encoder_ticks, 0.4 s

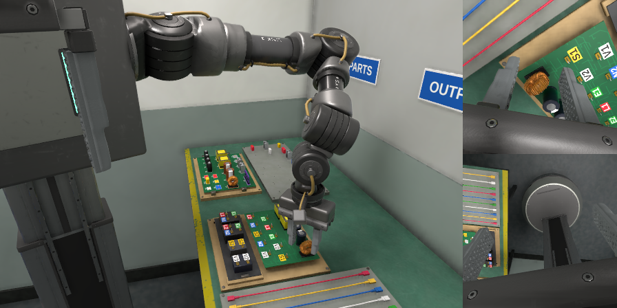R joints 151 -7 -132 96 -30 55 -159, 457 7 487, 0 0 -100, 0 -100 0, 110. L joints 65 81 -100 128 -63 -24 -116, 275 461 86, 0 1 -100, -92 -39 -1, 45. Torso joints 838. Base. Camera 656 52 564, -78 46 -42, 52 85 -3
3766,1966,549,3144,1706,2672,239,110,2788,2972,907,3502,1327,1772,729,45,838,0,0,2048

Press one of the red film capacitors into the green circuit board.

3770,1970,553,3153,1705,2668,242,110,2787,2974,907,3511,1327,1766,735,45,838,-53,2,1991
